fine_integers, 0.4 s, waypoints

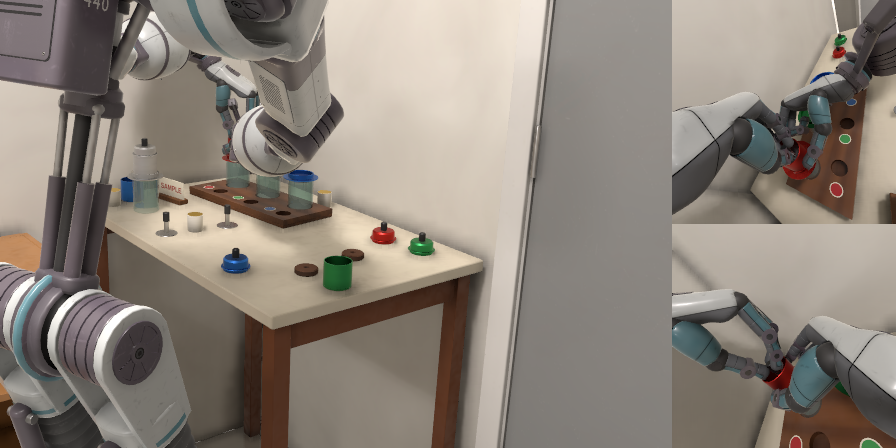R 856 432 115, 32 87 -37, 94 -35 -1, 30, tips 21 22 153, 23 89 155, 9 56 79. L 855 444 156, 0 1 -100, -48 88 1, 1, tips 22 -48 153, 34 -71 154, 9 -68 154. Base. Camera -803 -813 581, 82 48 -30, 51 -86 4
85636,43250,11539,-17866,-12358,-12083,3017,2102,2173,15289,2255,8856,15492,858,5604,7874,85490,44428,15635,7763,-30432,-87,125,2212,-4814,15279,3392,-7133,15416,880,-6827,15353,0,0,0

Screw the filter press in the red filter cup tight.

85614,43285,11293,-17873,-12392,-12056,1488,1965,3458,15095,2422,7493,15153,860,5614,7876,85711,44040,15739,7800,-30377,-101,0,2209,-4699,15281,3395,-7227,15413,881,-6926,15358,-3,26,-1
